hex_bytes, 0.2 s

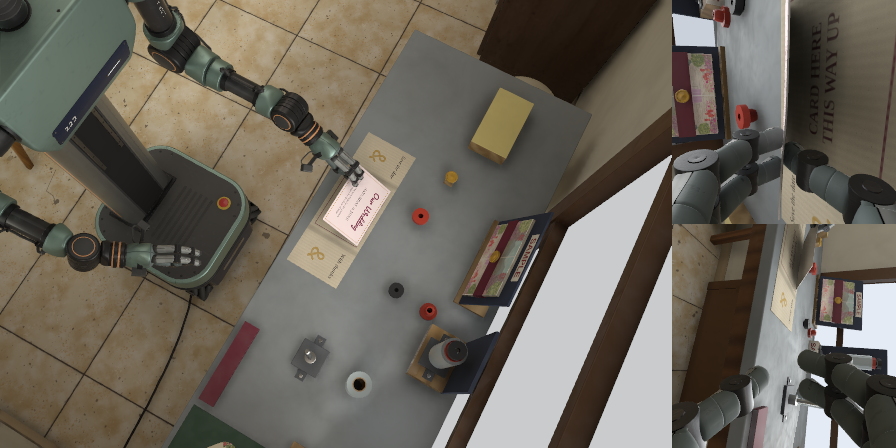R -324 1324 304, 94 34 2, 34 -94 1, 20, tips 0 -19 145, 12 18 147, -12 18 147. L 57 1366 523, 67 55 -50, -44 84 33, 0, tips 0 6 144, 12 -7 146, -12 -7 145. Base. Camera 2189, 1 96 28, 100 -1 0

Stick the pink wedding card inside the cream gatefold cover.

800800800800800800D668008008008008008008008008008078357FE7A97FC808FFF8008008008008017F28007EE811800800800
